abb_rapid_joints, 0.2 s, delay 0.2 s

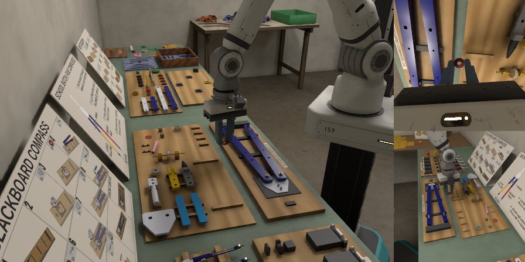R joints 39 29 122 0 28 85, 404 -276 69, 0 0 -100, 83 -55 0, 21. Torso joints 505. Base. Camera 1147 132 511, -74 -50 -44, -55 83 -1
MoveAbsJ [38.8,29.4,121.9,-0.1,28.4,84.8], vmax, fine, tool0;
g_MoveTo 20.9;
Set_torso [505.0];
Set_base [0.0,0.0,0.0];

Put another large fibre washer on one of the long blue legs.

MoveAbsJ [26.7,25.8,129.5,0.5,24.7,101.9], vmax, fine, tool0;
g_MoveTo 17.0;
